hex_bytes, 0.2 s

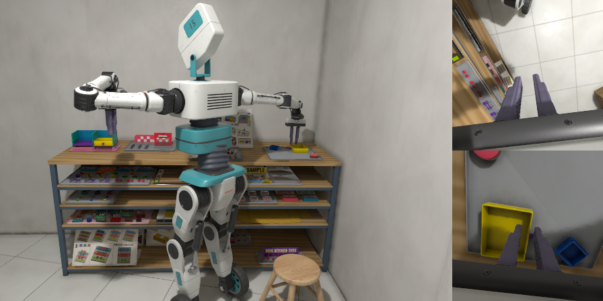R 479 495 2128, 0 100 1, -100 0 -8, 24. L -555 325 1535, 0 100 0, -24 0 -97, 22. Base. Camera 565, 1 26 97, 100 -2 0

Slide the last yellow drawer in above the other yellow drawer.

7EB8228A87F980281CD00800800800800800800D44800800800
